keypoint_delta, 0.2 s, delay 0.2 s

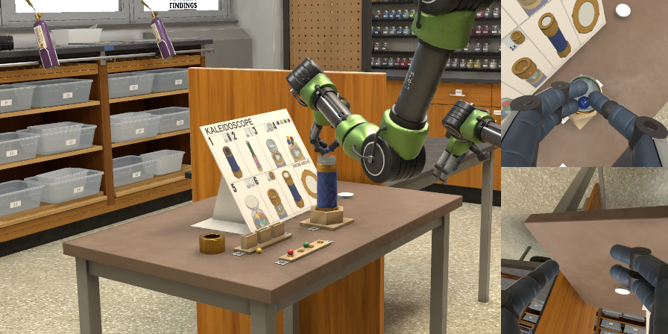R 534 437 2150, -17 84 52, -69 28 -67, 52, tips 0 -35 145, 12 34 146, -12 34 146. L 188 334 1996, -5 82 57, 100 0 9, 4, tips 0 12 146, 12 -5 146, -12 -12 147. Base. Camera 540, 0 19 98, 100 2 0

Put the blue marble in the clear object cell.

R500500500503499503497501497t500500500i500501500m500500500 L500502502495500500504500500t500499499i500500500m500503499 B500500500
